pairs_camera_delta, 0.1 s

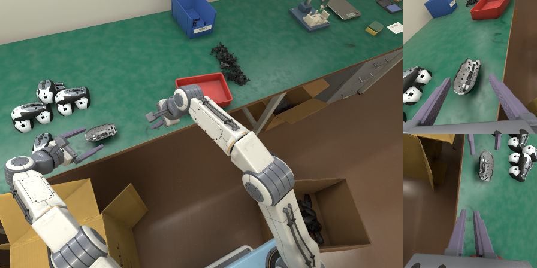R -172 -37 803, -57 25 78, -37 -93 3, 14. L -402 17 819, 35 -34 87, 72 70 -1, 80. Camera 833, 10 -47 -88

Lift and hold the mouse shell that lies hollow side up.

R: position x=+0 y=+0 z=+0 | L: position x=+0 y=-2 z=+4 rotation rx=-0.2 ry=+0.0 rz=-1.1
